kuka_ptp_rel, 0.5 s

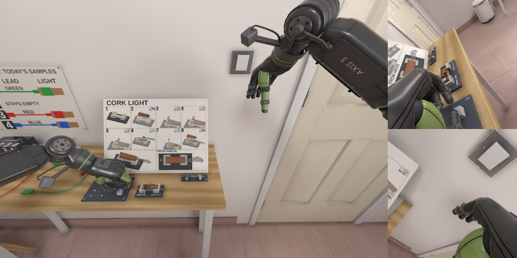R joints 111 38 -70 84 -104 98 -138, 550 -203 1109, 0 0 -100, 100 0 0, 96, tips 15 -12 123, 21 106 124, 4 106 125, -13 107 122, -28 104 102. L joints 91 65 -99 92 133 -62 -72, 457 248 821, 1 -14 -99, -8 99 -14, 5, tips 18 -33 106, 18 -62 108, 7 -44 74, -10 -40 66, -21 -40 59. Torso joints 283. Base. Camera 112 -1 1275, 86 -2 -52, -2 -100 0

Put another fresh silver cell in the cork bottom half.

R: PTP_REL {A1 0.06, A2 -0.04, A3 0.01, A4 -0.05, A5 0.02, A6 0.05, A7 -0.01}
L: PTP_REL {A1 6.04, A2 3.11, A3 -4.33, A4 5.55, A5 -3.91, A6 6.72, A7 12.76}
L: GRIP(5.1)
L: SET_middle({middle_x 0.0, middle_y 1.0, middle_z -0.1})
